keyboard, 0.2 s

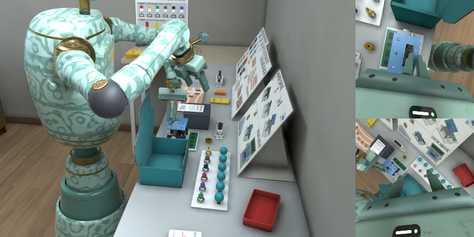R 65 401 1088, 36 85 38, 72 0 -69, 60. L -24 629 1311, -7 88 -48, -99 1 15, 11. Base. Camera 721, 0 43 90, 100 0 0

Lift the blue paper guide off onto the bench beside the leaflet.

L> d14 r30 w23 e1 x11
